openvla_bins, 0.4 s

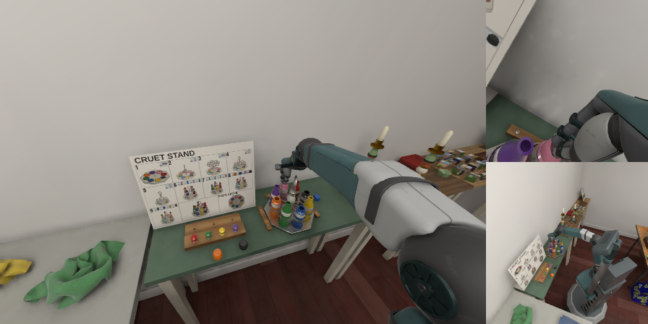R 176 76 679, 0 83 56, -3 -56 83, 0, tips 15 40 125, 24 51 126, 7 50 125. Base. Camera 571, 0 -83 -55

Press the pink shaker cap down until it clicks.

128 140 135 127 128 128 0 128 132 127 127 126 127 127 126 127 128 128 128
